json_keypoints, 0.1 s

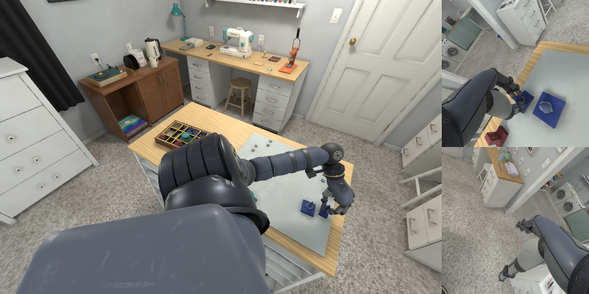R 496 -114 1293, 0 0 -100, 100 0 0, 96, tips 15 -12 123, 21 106 124, 4 106 125, -13 107 122, -28 104 102. L 516 291 908, 0 0 -100, -29 96 0, 11, tips 15 -32 124, 24 -59 125, 6 -58 126, -10 -40 66, -22 -39 60. Base. Head 79 46. Camera 65 79 1541, 13 68 -72, 98 -19 0
{"right": {"points": [496.0, -113.5, 1412.6, 438.0, -113.5, 1292.6, 554.0, -113.5, 1292.6], "thumb": [14.9, -12.1, 123.1], "index": [21.1, 105.7, 124.2], "middle": [3.9, 106.3, 125.3], "ring": [-12.5, 106.7, 121.6], "little": [-28.1, 104.4, 102.2]}, "left": {"points": [516.1, 290.8, 1028.5, 511.6, 305.9, 908.5, 520.6, 275.8, 908.5], "thumb": [15.3, -32.3, 124.4], "index": [23.9, -59.0, 125.4], "middle": [6.5, -58.5, 125.6], "ring": [-9.9, -40.0, 66.3], "little": [-21.6, -39.4, 59.5]}, "base": [0.0, 0.0, 0.000], "head": [1.382, 0.805]}

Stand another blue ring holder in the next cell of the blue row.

{"right": {"points": [495.9, -113.4, 1412.6, 438.0, -113.4, 1292.6, 554.0, -113.4, 1292.6]}, "left": {"points": [516.2, 290.9, 1028.4, 511.9, 305.4, 908.5, 520.5, 276.6, 908.4], "thumb": [15.3, -34.2, 123.8], "index": [23.8, -56.2, 125.2], "middle": [6.5, -58.0, 124.6], "ring": [-9.9, -40.1, 66.0], "little": [-21.3, -39.5, 59.6]}, "head": [1.381, 0.806]}
